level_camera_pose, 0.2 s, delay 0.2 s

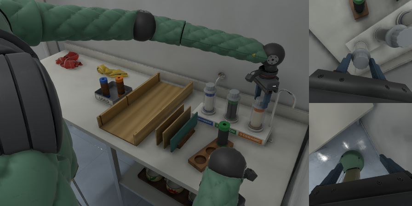R 144 673 391, 0 100 0, 57 0 -82, 110. L 412 615 852, 0 100 0, -14 0 99, 54. Base. Camera 804, -3 58 82, 100 6 0
R536668348500600500557500418110 L603654463500600500486500599054 B500500500

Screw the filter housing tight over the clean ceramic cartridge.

L603654463500600500433500574054
